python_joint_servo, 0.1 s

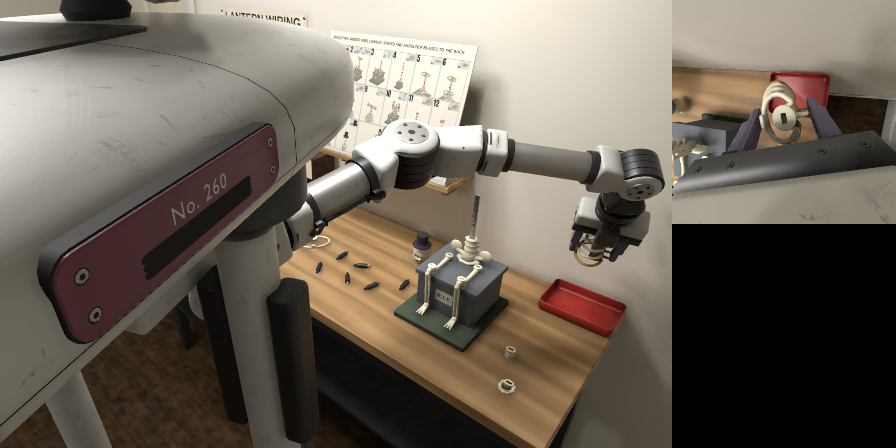R joints 26 102 106 56 97 81 -76, 745 -522 974, 44 3 -90, -10 -99 -8, 61. Torso joints 662. Base. Camera -151 -328 1482, 81 31 -50, 35 -94 -2
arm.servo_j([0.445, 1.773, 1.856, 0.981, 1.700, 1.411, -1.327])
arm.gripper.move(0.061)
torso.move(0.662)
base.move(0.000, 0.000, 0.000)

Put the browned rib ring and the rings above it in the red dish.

arm.servo_j([0.431, 1.755, 1.859, 0.993, 1.713, 1.365, -1.270])
arm.gripper.move(0.053)
